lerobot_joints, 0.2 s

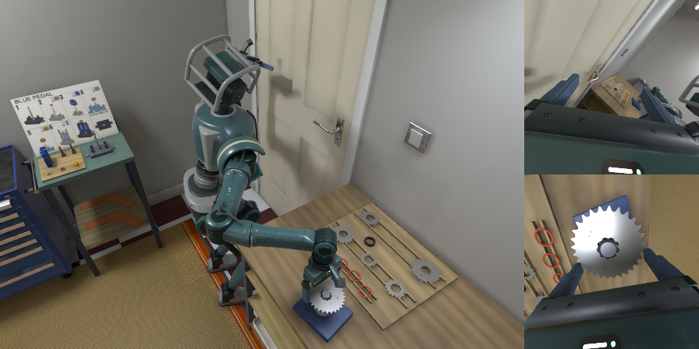R joints 84 119 -83 94 -91 90 44, 182 -673 117, 1 -8 -100, -94 -35 2, 109. L joints 22 50 56 129 -58 88 23, 286 310 409, 60 -80 -7, -71 -57 42, 110. Torso joints 321. Base. Camera -132 -1157 1063, 20 73 -66, 96 -27 -1
{"right_j1.pos": 84.4, "right_j2.pos": 119.1, "right_j3.pos": -82.6, "right_j4.pos": 93.7, "right_j5.pos": -91.2, "right_j6.pos": 89.7, "right_j7.pos": 44.0, "right_grip.pos": 99, "left_j1.pos": 21.6, "left_j2.pos": 49.7, "left_j3.pos": 55.5, "left_j4.pos": 128.8, "left_j5.pos": -58.5, "left_j6.pos": 88.4, "left_j7.pos": 23.3, "left_grip.pos": 100, "t1.pos": 320.5, "forward.pos": 0.0, "left.pos": 0.0, "turn_left.pos": 0.0}

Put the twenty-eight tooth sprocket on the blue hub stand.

{"right_j1.pos": 84.3, "right_j2.pos": 119.2, "right_j3.pos": -83.4, "right_j4.pos": 93.8, "right_j5.pos": -91.3, "right_j6.pos": 88.7, "right_j7.pos": 44.1, "right_grip.pos": 90, "left_j1.pos": 21.6, "left_j2.pos": 49.6, "left_j3.pos": 55.6, "left_j4.pos": 128.8, "left_j5.pos": -58.5, "left_j6.pos": 88.4, "left_j7.pos": 23.3, "left_grip.pos": 100, "t1.pos": 320.6, "forward.pos": -0.1, "left.pos": 0.0, "turn_left.pos": 0.0}
